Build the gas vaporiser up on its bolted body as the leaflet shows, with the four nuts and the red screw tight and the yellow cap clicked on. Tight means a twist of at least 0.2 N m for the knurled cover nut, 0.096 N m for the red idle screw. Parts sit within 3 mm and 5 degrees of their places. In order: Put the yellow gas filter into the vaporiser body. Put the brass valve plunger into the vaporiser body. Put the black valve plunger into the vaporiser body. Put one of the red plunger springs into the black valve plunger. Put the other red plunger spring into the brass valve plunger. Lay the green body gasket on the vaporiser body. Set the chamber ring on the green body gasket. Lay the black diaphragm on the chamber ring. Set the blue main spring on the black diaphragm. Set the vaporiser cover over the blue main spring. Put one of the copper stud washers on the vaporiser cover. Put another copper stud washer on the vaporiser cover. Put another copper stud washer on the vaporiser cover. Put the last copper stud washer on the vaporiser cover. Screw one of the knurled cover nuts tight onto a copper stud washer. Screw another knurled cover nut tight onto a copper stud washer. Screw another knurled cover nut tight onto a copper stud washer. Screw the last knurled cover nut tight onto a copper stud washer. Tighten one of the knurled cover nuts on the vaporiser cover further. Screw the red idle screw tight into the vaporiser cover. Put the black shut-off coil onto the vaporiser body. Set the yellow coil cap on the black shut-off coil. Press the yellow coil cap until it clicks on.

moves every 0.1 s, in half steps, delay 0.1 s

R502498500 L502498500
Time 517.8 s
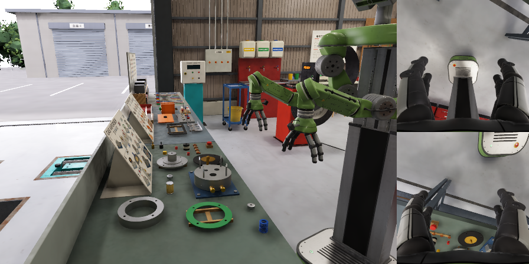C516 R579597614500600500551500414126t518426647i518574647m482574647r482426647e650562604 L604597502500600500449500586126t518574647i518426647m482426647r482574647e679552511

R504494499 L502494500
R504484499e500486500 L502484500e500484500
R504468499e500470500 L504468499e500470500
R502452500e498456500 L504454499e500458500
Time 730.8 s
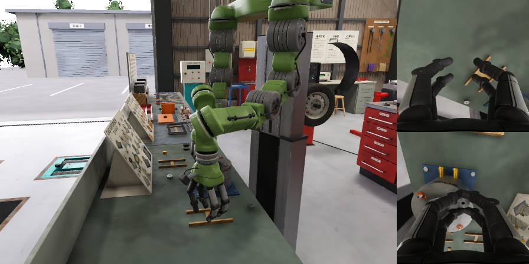C516 R506601488500600500404500472000t519495646i518502645m482505645r482499645e524562559 L507606415500600500435500576037t519527646i518474647m482474647r482527646e557542474

R500494502i500485492m500485492r500514492
R500490502500492500500t500507497i500492496m500491496r500507496
R500486502500454500500t500498499i500503500m500500499r500496500
R502484502498412500500t500493501i500509502m500506502r500490502
R502482500498388500500t499492501i500508501r500490502
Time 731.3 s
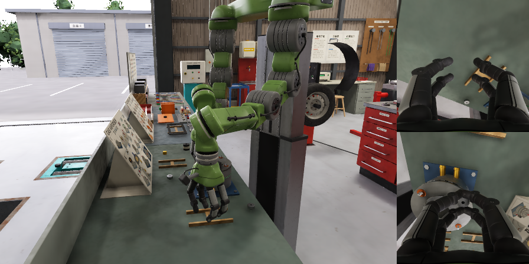C516 R506600488500600501408500461000t519496645i518504645m482504644r482498645e524562559 L507606415500600500435500576037t519527646i518474647m482474647r482527646e557542474

R503488504500382500500m500507503r500493501
R500494502502382500500m500503500r500497500
R498498502502382500500m500501500r500499500
R498500502500384500500r500501500
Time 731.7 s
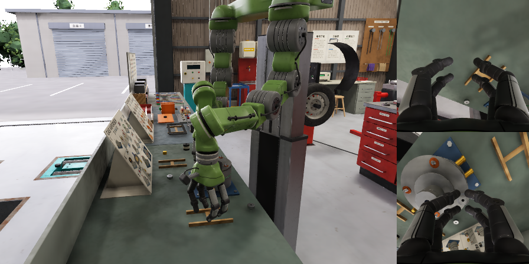C516 R506597488500600500465500406007t518488646i518511646m482512647r482487647e524559559 L507606415500600500435500576037t519527646i518474647m482474647r482527646e557542474

R501500504500384500500
R501498504500384500500
R501498504500384500500
R503500504500384500500
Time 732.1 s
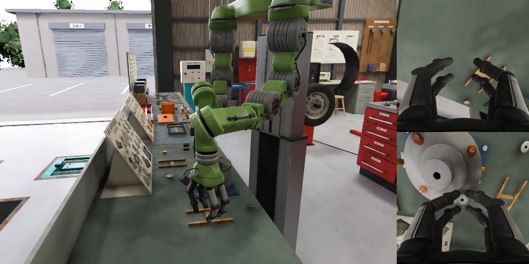C516 R506597488500600500546500411007t518488646i518512646m482512647r482488647e524557559 L507606415500600500435500576037t519527646i518474647m482474647r482527646e557542474

R500500502500384500500
R500498502500384500500
R500498502500384500500
R501498504500384500500
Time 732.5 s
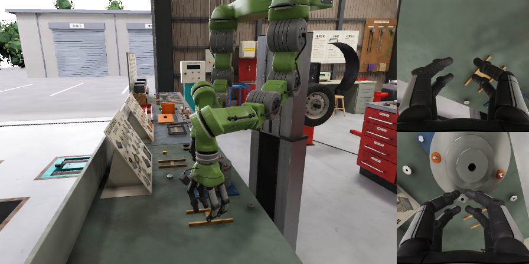C516 R506597488500600500596500473007t518488646i518512646m482512647r482488647e525554560 L507606415500600500435500576037t519527646i518474647m482474647r482527646e557542474

R501498504500384500500
R501498504500384500500
R501498504500384500500e501478504
R502498502500384500500
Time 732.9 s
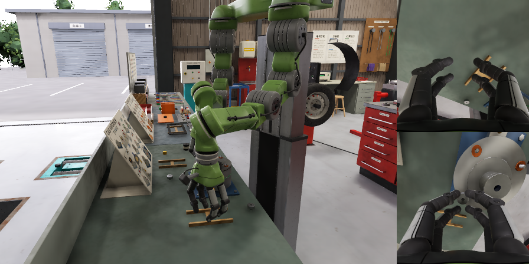C516 R506597488500600500585500553007t518488646i518512646m482512647r482488647e525552561 L507606415500600500435500576037t519527646i518474647m482474647r482527646e557542474

R500500502500384500500
R500500502500384500500
R501500504500384498500
R501498504498384498500
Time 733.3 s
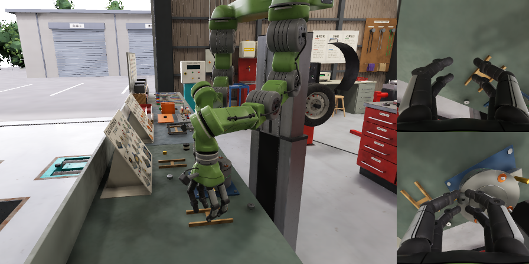C516 R506598488500600501519499598007t518488646i518512646m482512647r482488647e525548561 L507606415500600500435500576037t519527646i518474647m482474647r482527646e557542474

R501498504498384500500
R500498502498384500500
R503500504500384500500
R501504504500384500500
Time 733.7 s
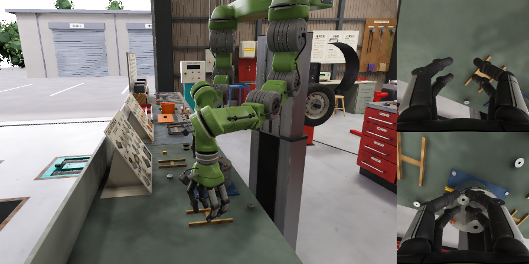C516 R506597488500600500440500580007t518488646i518512646m482512647r482488647e525545562 L507606415500600500435500576037t519527646i518474647m482474647r482527646e557542474

R500510502500384500500
R500514502500384500500
R500514502500392500500
R501508504500430500500
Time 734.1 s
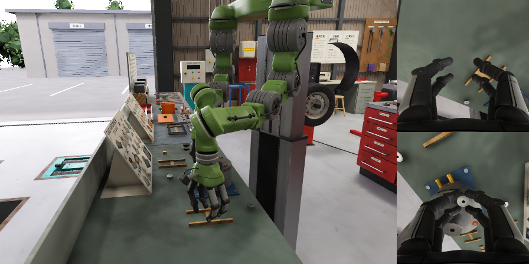C516 R506600488500600500400500500007t518488646i518512646m482512647r482488647e525542562 L507606415500600500435500576037t519527646i518474647m482474647r482527646e557542474

R501502504498472500500
hold
R501500504
Rt500502500i500498500m500497500r500503500
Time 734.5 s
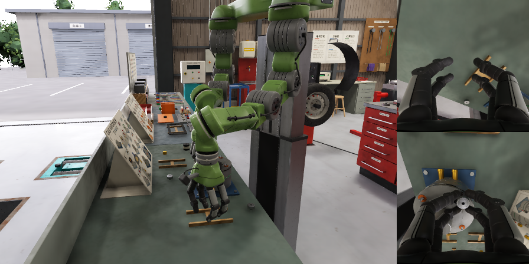C516 R506601488500600500402500479007t518488646i518512646m482512647r482489647e525541563 L507606415500600500435500576037t519527646i518474647m482474647r482527646e557542474

Rt500504500i500495500m500494500r500505500
Rt500504500r500505500
Rt500504500i500495500m500494499r500506499
R500498502500508500500t500504500i500496500m500495499r500500499
R500498502500548500500t500502499i500495498m500493497r500506497
